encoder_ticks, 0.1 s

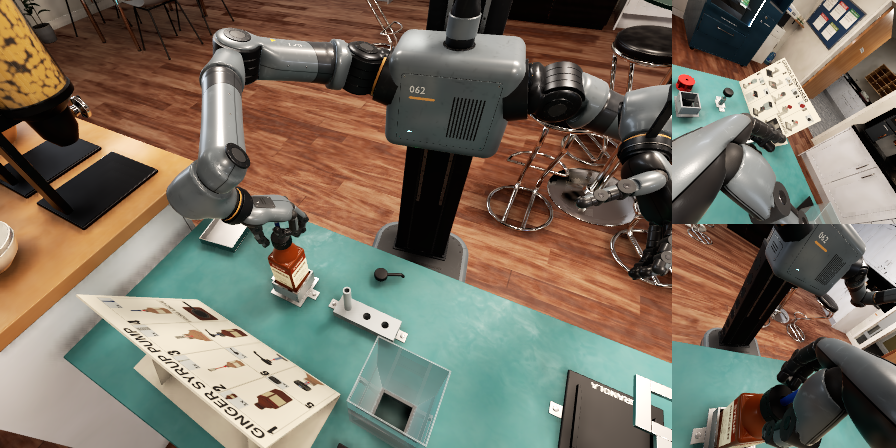R joints 96 75 -91 89 144 -97 -106, 508 -265 967, -1 0 -100, -74 67 1, 49, tips 17 14 124, 26 79 125, 6 80 125, -13 40 67. L joints -12 69 45 137 -115 69 -54, 480 275 1128, 75 -61 -26, -53 -78 32, 96, tips 17 13 122, 29 -106 124, 6 -107 125, -18 -107 121. Torso joints 561. Base. Camera 886 31 1523, -60 -26 -76, -33 94 -6
3145,2903,1014,3057,3685,947,842,49,17,14,124,26,79,125,6,80,125,-13,40,67,1909,2828,2556,3612,736,2829,1433,96,17,13,122,29,-106,124,6,-107,125,-18,-107,121,561,0,0,2048

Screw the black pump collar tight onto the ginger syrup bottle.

3146,2902,1014,3056,3685,946,845,43,17,19,124,25,73,125,6,74,125,-13,40,66,1908,2827,2556,3611,737,2828,1433,96,17,13,122,29,-106,124,6,-107,125,-18,-107,121,561,0,0,2048
